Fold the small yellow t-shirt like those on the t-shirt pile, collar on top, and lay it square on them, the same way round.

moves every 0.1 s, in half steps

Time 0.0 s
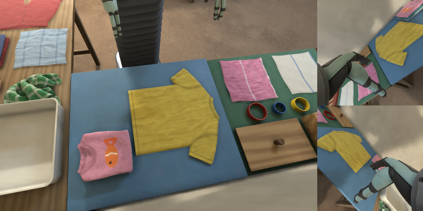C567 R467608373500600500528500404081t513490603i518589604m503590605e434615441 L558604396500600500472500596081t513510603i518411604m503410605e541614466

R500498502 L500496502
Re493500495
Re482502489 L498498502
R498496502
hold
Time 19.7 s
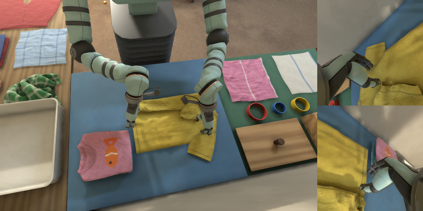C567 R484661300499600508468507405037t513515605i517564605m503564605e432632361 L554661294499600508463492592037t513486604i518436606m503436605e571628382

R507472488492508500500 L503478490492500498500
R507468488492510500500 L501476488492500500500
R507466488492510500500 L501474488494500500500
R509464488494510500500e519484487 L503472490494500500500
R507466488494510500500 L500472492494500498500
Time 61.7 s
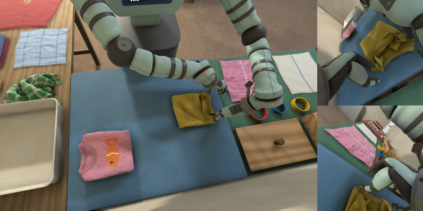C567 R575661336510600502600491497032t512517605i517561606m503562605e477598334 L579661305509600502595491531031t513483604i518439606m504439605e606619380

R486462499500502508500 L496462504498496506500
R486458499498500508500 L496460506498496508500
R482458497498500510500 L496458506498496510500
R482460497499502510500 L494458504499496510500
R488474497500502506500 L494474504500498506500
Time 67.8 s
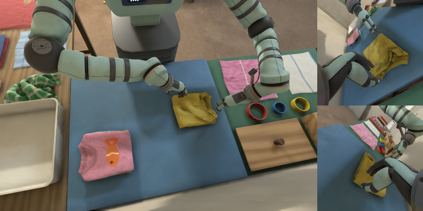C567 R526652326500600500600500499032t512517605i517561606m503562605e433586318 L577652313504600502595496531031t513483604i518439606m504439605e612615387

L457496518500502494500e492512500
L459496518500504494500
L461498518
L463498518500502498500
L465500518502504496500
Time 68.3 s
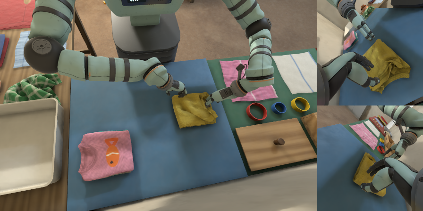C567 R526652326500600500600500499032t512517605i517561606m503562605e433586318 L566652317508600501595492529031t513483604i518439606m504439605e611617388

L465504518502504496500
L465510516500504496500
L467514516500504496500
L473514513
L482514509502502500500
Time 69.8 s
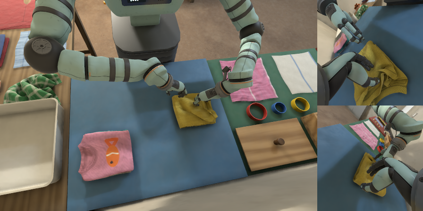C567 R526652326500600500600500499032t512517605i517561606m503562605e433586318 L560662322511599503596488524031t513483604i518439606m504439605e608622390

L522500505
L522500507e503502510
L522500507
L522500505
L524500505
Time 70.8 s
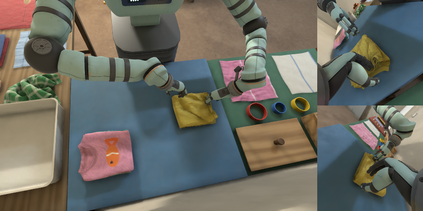C567 R526652326500600500600500499032t512517605i517561606m503562605e433586318 L573664325511599503596489524031t513483604i518439606m504439605e612621396

L522500505
L518500505
L512498505
L508496502
L502488498
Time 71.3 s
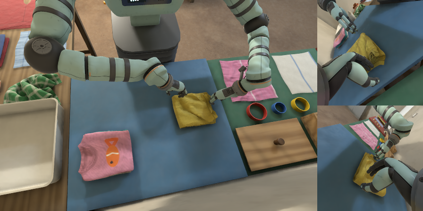C567 R526652326500600500600500499032t512517605i517561606m503562605e433586318 L578665326511599503596489524031t513483604i518439606m504439605e613620398

L498476496498498502500
L496464492
L495454486500498504500
L495454484500498506500
L493462484498498506500e497494482
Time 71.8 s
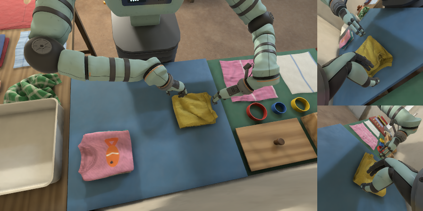C567 R526652326500600500600500499032t512517605i517561606m503562605e433586318 L578656322508600502596492526031t513483604i518439606m504439605e615615395

L495478490
hold
hold
L489490489500500502500t500502500i500497499m500497500
L475484477500500504500t500504500i500496499m500496500
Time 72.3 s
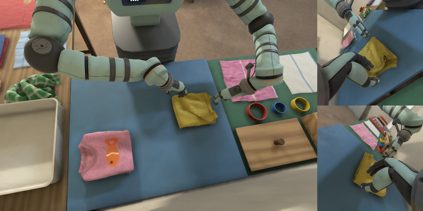C567 R526652326500600500600500499032t512517605i517561606m503562605e433586318 L576653320506600501596494527032t513483604i518439606m504438605e614615393

L464482468500500506500
L454482464498500506500
L446484463498500504500
L442488465498500504500
L442490467498500504500
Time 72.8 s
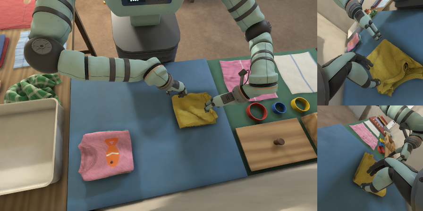C567 R526652326500600500600500499032t512517605i517561606m503562605e433586318 L564650310501600501596499527039t513487604i518435605m504435605e608616381

L443492471
L445496477500500502500
L449498481
L451502484e465514472
L451506484
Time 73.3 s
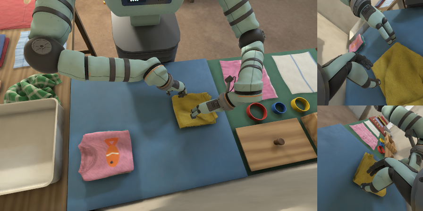C567 R526652326500600500600500499032t512517605i517561606m503562605e433586318 L549650303500600501596500526039t513487604i518435605m504435605e600618372

L451510486
L451512488
L450514490
L454516492
L472508497
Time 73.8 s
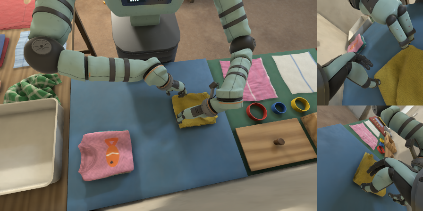C567 R526652326500600500600500499032t512517605i517561606m503562605e433586318 L536654299500600501596500527039t513487604i518435605m504435605e591621367

L490500501
hold
hold
R498504500502494490500t500502500i500498500 L494502500501502490500t500494500i499504500m500505500
R496512496503490480500t501507499i500495499m500498500 L488506499503502480500
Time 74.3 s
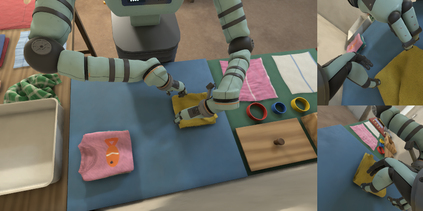C567 R526653326503600501600497501032t512517605i517561606m503562605e432587319 L535655299502600501597498526038t513486604i518436605m504436605e590621365

R494516496503490476500t500503500i500498500 L484506501503502476500m500505500
R496516498503490478500t500504499i500497499 L484508501503504478500t500499500i500500501m499500500
R496516500503490480500t500499500i500501500m500498500 L488510501505504480500t500495499i500503500m500501500
R498516500501492482500 L492508502505502482500t500499500i500501500m500501500
R498516500501496486500 L492508502503500486500t500497500i500503500
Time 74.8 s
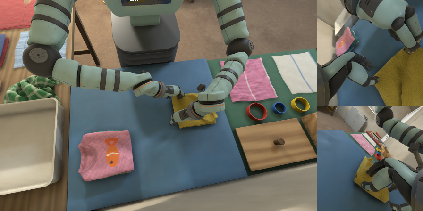C567 R526658325522597505597477509025t513521604i517558605m503559605e426595321 L532658299522597505595477523027t513479604i517440605m503440605e585617359

R498514502501498488500 L494510502501500490500t501492498i500506499m500504499
R498514502501498490500 L498510502500500492500t500499500i500501500m500501500
R500514502500500492500 L498510502500500492500t500503500
R500514504500500494500 L498512502500500494500t499505501
R500512504500500494500 L500512502500500494500
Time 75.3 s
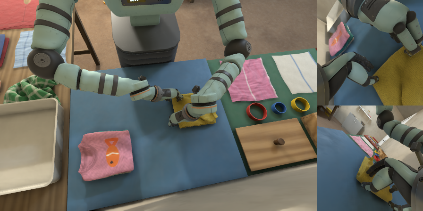C567 R526663324531595506595469510026t513520604i517559605m503559605e423602324 L532662298530595506593470523025t513479604i517442605m503442605e583617358

R500512504 L500514504502500494500
R500512504500500496500 L500514502
R500512504 L500514502500500498500
R500512504500500498500 L500512502
R500506502 L500506502
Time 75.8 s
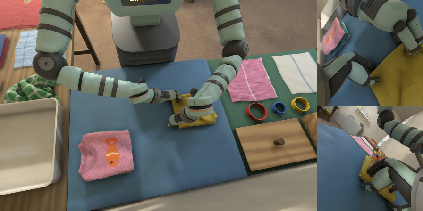C567 R526667325534594506593466510026t513520604i517559605m503559605e423607326 L532667299533594507592466522026t512480604i517441605m503442605e581619358

hold
hold
R504500504t499501500i500498500m500498500 L502498502t500498500i500502500m500502500
R506500504t500503500i500496500m500495500 L504498502t500495500i500504500m500505500
R506500504 L506498502i500504500
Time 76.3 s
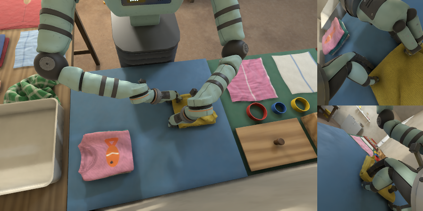C567 R527667325534594506593466510023t513522604i517557605m504557605e423608326 L532667299533594507592466522023t512479604i517443605m503443605e581619358

R506500504i500496500m500495500 L506498502t500496500i500504500m500505500
R506500504t500502501i500496500m500495500 L506498502t500496500i500504500m500505500
R506500504t499502501i500496500m500495500 L506498504i500504500m500505500
R506502504t499503500i500496500m500495500 L506500504500500498500t500496500i500505500m500505500
R508502504t499504500i500495500m500495500 L506500502t500496500i500505500m500505500
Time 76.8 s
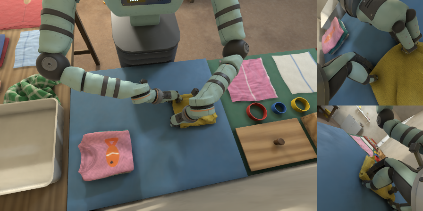C567 R528667325534594506593466510013t513525605i517552605m503550605e425608326 L534667299533594507591466522012t513474605i517449605m503450605e582619359

R508502504t500505500i500495500m500495500 L508500502t500495500i500505500m500505500
R506502504i500495500m500495500 L508500502t500494500i500506500m500506500
Rt500506500i500494500m500494500 Lt500494500i500506500m500506500
R504504504t500501499i500493499m500498499 Lt500493499i500507499m500507499
Ri500492499m500499499e506500498 Lt500497499i500508498m500507499
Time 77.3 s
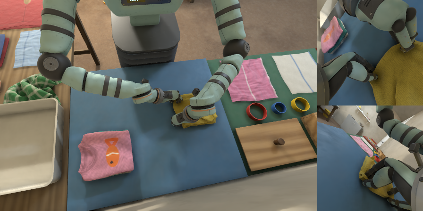C567 R529667325534594506593465510008t512526606i518547606m503546606e426608326 L535667299534594507591466522004t513472606i518454607m503456607e583619359

Ri500492498 Lt500494498i500506498m500503498
Rt501507499i500495498m500497499 Lt501485496i499508497m501505497
R500504504t502515496i499491496m500495498 Lt502477492i499512495m501506496
Rt502523492i498486493m501492496 Lt503472489i498516493m501508495
Rt503525491i498484493m501491496
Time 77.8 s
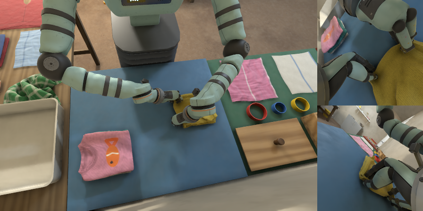C567 R529667325534594506593465510005t511528604i516545606m503546605e426607325 L535668299534594507591466522001t513472606i519457606m503458606e583619359

Rt504523491 Li497515493
hold
hold
hold
Rt504523491
Rm500491496
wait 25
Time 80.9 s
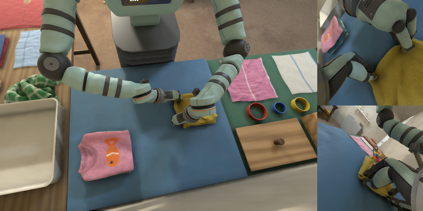C567 R530667325534594506593465510004t512528605i521543606m504546606e426607325 L535667299534594507591466522001t512471606i517457606m503459605e583619359

R500498504 L500492500
R500490506500500504500 L502486500500500502500
R502486506 L502482502498500504500
R504482504500500504500 L504480502
R504478504500500504500 L504478502500502504500
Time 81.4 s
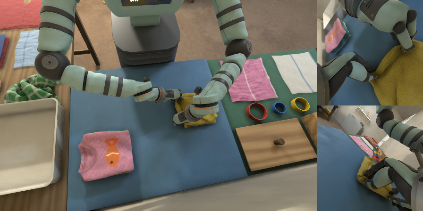C567 R530664325532595506594468510003t512529605i521543605m504546606e427603324 L536664299532595506592468522001t512471605i517457606m503458606e585618359

R504476504500500504500 L504478502500500504500
R504476506500500504500 L506478504500500504500
R506474506498500504500i496486494 L506476504500500504500
R506474504498500504500 L506474502498500504500
R506474504500500506500i497485493 L508474502498500506500e506498502
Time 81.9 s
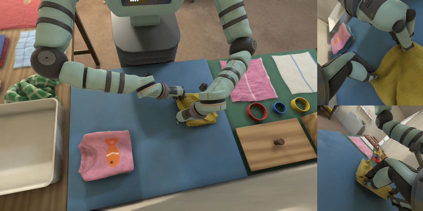C567 R531658325528596505595472510003t509529604i515543606m504545605e429597321 L537658299528596505593472522001t512471605i517457606m503458606e588616360

R506474504500500506500t505524491i500484493m500491496 L508474504500500506500e506500504
R508472504498500506500 L510472504500500506500
R512470507498500508500m501491496 L512470505500500508500
R514468507500500508500t505525490 L512468503498500508500
R514466507500500508500i497485493m501490496 L514468505498500508500
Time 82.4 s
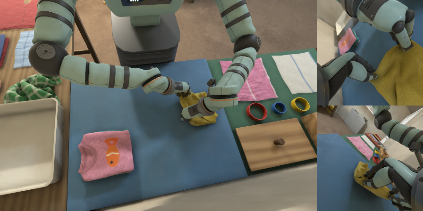C567 R534651326521598504597478510003t510528605i519542605m504545606e433590319 L540651300521598504595479523001t512471605i517457606m503458606e592615361

R514464507498498510500 L516466505499500510500
R514466507498498510500t505526490i497484493m501490495 L514466505499500510500
R512466505498500510500m502490495 L514468505498500510500
R512466505498500510500t505527489 L514468505498500510500
R510470504498500510500i498485493 L512468505499500510500
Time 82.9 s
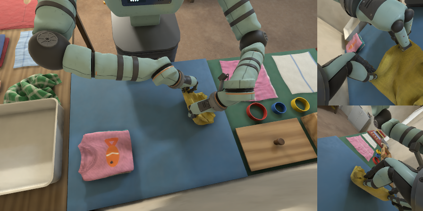C567 R538642327512599502599488512002t510527605i518540605m503544606e440580318 L544642301512599502597488523001t512471605i517457606m503458606e597612364

R504480504m501490495 L506480502
hold
hold
L496496502
hold
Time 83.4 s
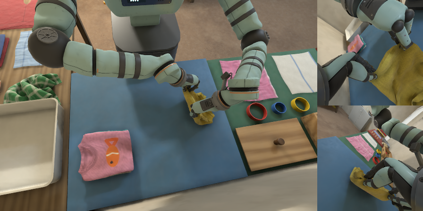C567 R538641327510599502599490511002t510527605i517540605m505544606e441578318 L545641301510599503597490523001t512470605i517457606m503458606e598611364

hold
hold
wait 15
R504484504500500504500e512482501 L504484502498500504500
R508472504500500508500 L508472502498500508500
R508468504498500508500 L510468504498500508500
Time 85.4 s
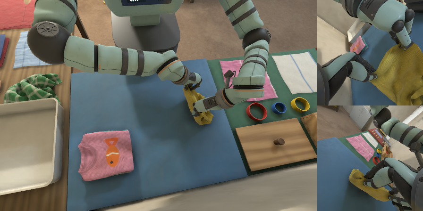C567 R539637327507600502599493511002t510527605i517540605m505544606e443574318 L546637301506600502597494523001t512470605i517456606m503458606e599610365

R508468504498500508500 L508468504498500508500
R508468504499500510500 L508468502499500510500
R508468502499500510500 L508468502499500510500
R506468504498500508500 L508470504498500508500
R506468504498500508500 L506470504498500508500
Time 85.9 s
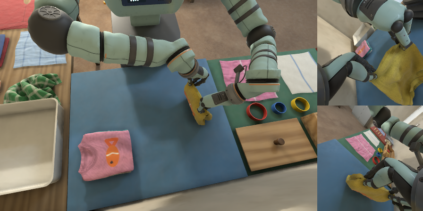C567 R542629327498600500599502511002t510527605i517540605m505544606e449566319 L548630301498600500597502523000t512470605i517456606m503458606e602608366

R504470504498500508500 L504468504500500508500
R504470502498500508500 L504468502500500508500
R502468502500500508500 L502470502498500508500
R500470504500500506500 L500470502498500506500
R498470504498500506500 L500468502500500506500
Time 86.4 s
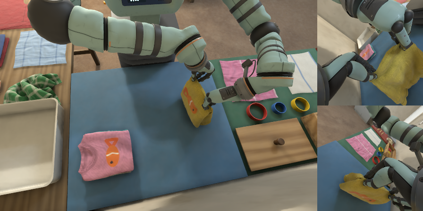C567 R543622328491600499599509511002t510527605i517540605m505544606e452560320 L549622302491600499597509523000t512470605i517456606m503458606e604605367

R498468502498500506500 L498468502500500506500
R498468502500500506500 L498470502500500504500e496496494
R498470502500500504500 L498470502500500504500
R498470502498500504500 L498470502498500506500
R496470502498500504500 L496470502498500506500
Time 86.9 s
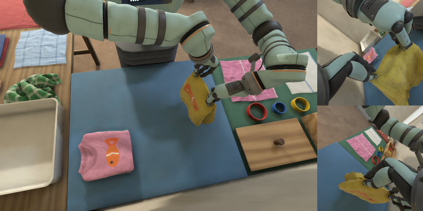C567 R543614328486599498598514511002t510527605i517540605m505544606e454554322 L549614302486599498596514523000t512470605i517456606m503458606e605603366

R494470502500500504500 L496470502500500504500
R494470502500500504500 L494470502500500504500
R494470502500500504500 L492470500
R494472502500500504500 L492472500500500502500
R494482500 L494482502500500502500
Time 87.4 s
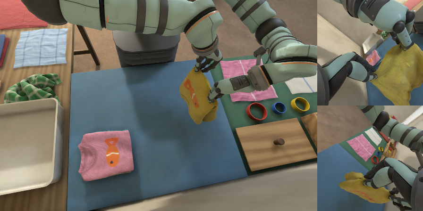C567 R541607327483599498598517511002t510527605i517540605m505543606e454550323 L548607301483598498596517523000t512470605i517456606m503458606e605600364

hold
hold
hold
hold
hold
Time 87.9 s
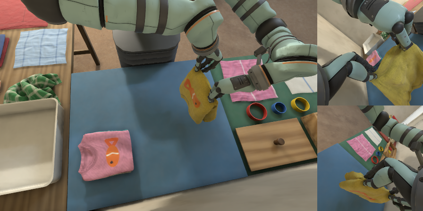C567 R541607327483598498598517511002t510527605i517540605m505543606e454549323 L548607301482598498596518523000t512470605i517456606m503458606e605599364

hold
hold
hold
hold
L498496502
L498494502
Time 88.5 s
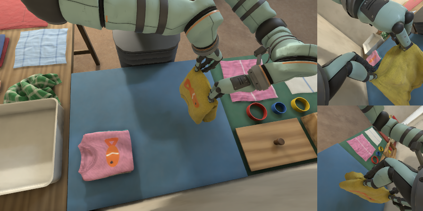C567 R541607327483598498598517511002t510527605i517540605m505543606e454550323 L548607301482598498596518523000t512470605i517456606m503458606e605599364

R498494504e500500500 Le500506492
R498494504498500500500e500506498 Le505512488
Re498514494 L498496502e507514486
Re498516494 L498492502e507514486
R498494502e498518494 Le507516484
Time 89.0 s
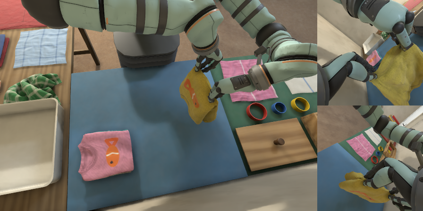C567 R542607327483598497598517511002t510527605i517540605m505543606e454551322 L548607301483598498596517523000t512470605i517456606m503458606e606602362

Re498520494 Le509518482
Re498522492 Le509518480
Re500524492 Le509518480
Re500526492 Le507518480
R496496502e500526492 Le507518480
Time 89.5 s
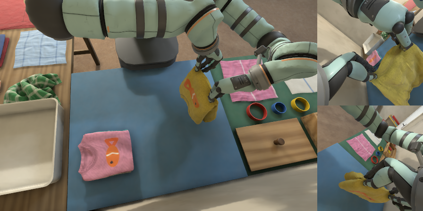C567 R541607327483598497598517511002t510527605i517540605m505543606e453557321 L548607301483598498596517523000t512470605i517456606m503458606e609607357

Re500524492 L498496502e505518480
Re502522494 Le503516482
R498498502e502520494 Le503514486
Re502516494 L498498504e501512490
Re502512496 L498500502e500510492
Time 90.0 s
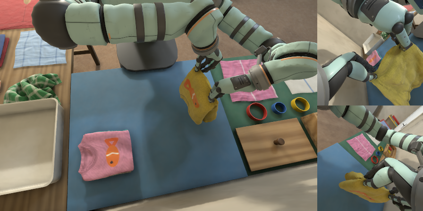C567 R541607327483598497598517511002t510527605i517540605m505543606e453562319 L548607301483598498596517523000t512470605i517456606m503458606e611611354

hold
hold
hold
hold
hold
L498498502
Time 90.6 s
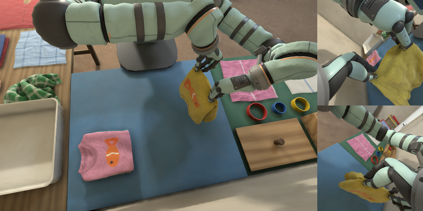C567 R541607327483598497598517511002t510527605i517540605m505543606e453562319 L548607301482598498596518523000t512470605i517456606m503458606e611611353

B502500500
B511500500
B524500500
B535500500
B539500500
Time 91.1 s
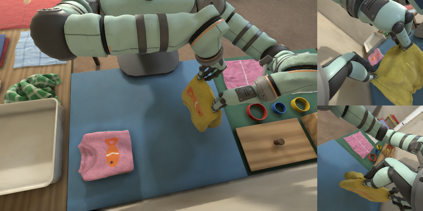C567 R543607316483598497598517511002t510527605i517540605m505543606e455562310 L550607290483598498596518523000t512470605i517456606m503458606e612611344

B534500500
B522500500
B508500497
B500500486
B498500469
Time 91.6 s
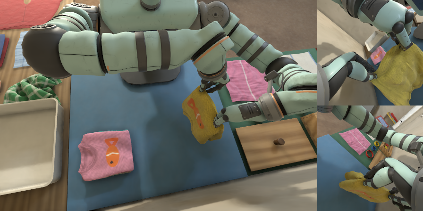C567 R542606308483598497598517508002t510527605i517540605m505543606e455561301 L548606282482598498596518520000t512470605i517456606m503458606e613610332

B499500453
B500500443
B501500440
B501500445
Rt506528489 B500500457
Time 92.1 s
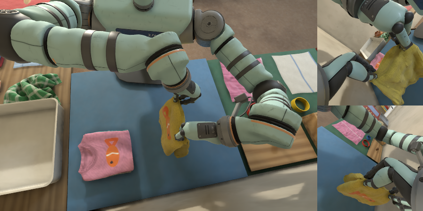C567 R521607299483599502598517488002t509527605i517539605m505544606e435562311 L521607272483598502598517500000t512470605i517456606m503458606e597611310

B499500474
hold
hold
hold
hold
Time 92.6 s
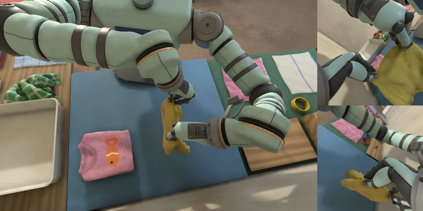C567 R519607298483598502597518485002t509527605i517539605m505544606e431562314 L518607272482598503598518497000t513470605i517456606m503458606e592611305

hold
hold
hold
hold
hold
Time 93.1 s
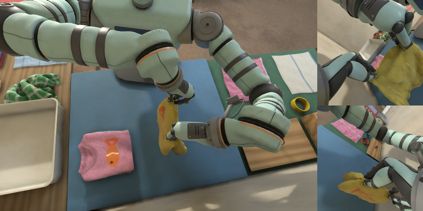C567 R518607299483598502597517485002t509527605i517539605m505544606e431562314 L518607272483598502598518497000t513470605i517456606m503458606e593611305

hold
hold
hold
hold
hold
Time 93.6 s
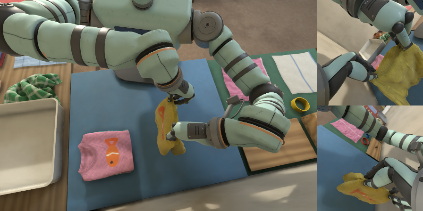C567 R518607299483598502597517485002t509527605i517539605m505544606e431562314 L518607272483598502598518497000t513470605i517456606m503458606e593611305

hold
hold
hold
hold
hold
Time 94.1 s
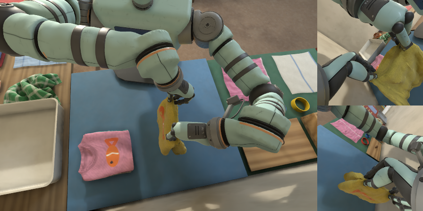C567 R518607299483598502597517485002t509527605i517539605m505544606e431562314 L518607272483598502598518497000t513470605i517456606m503458606e593611305

hold
hold
hold
hold
hold
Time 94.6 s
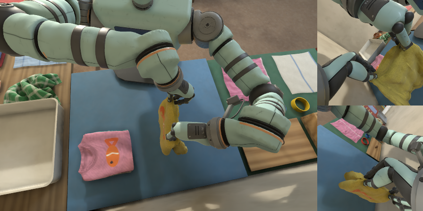C567 R518607299483598502597517485002t509527605i517539605m505544606e431562314 L518607272483598502598518497000t513470605i517456606m503458606e593611305

hold
hold
hold
hold
hold
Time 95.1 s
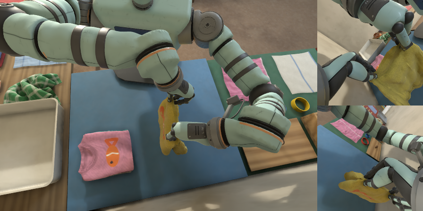C567 R518607299483598502597517485002t509527605i517539605m505544606e431562314 L518607272483598502598518497000t513470605i517456606m503458606e593611305

hold
hold
hold
hold
hold
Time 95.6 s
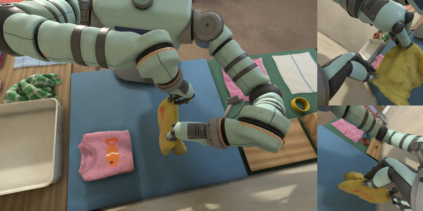C567 R518607299483598502597517485002t509527605i517539605m505544606e431562314 L518607272483598502598518497000t513470605i517456606m503458606e593611305

hold
hold
hold
hold
hold
hold
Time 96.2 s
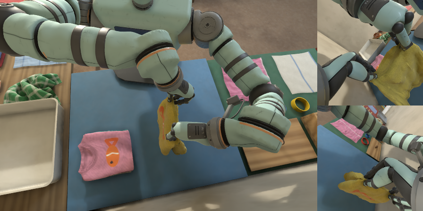C567 R518607299483598502597517485002t509527605i517539605m505544606e431562314 L518607272483598502598518497000t513470605i517456606m503458606e593611305

hold
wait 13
R492496500 L492496502
R485494499500498502500 L485494499498498502500
R481494498501498504500 L481494496
R476494495499498504500 L480494494499498504500
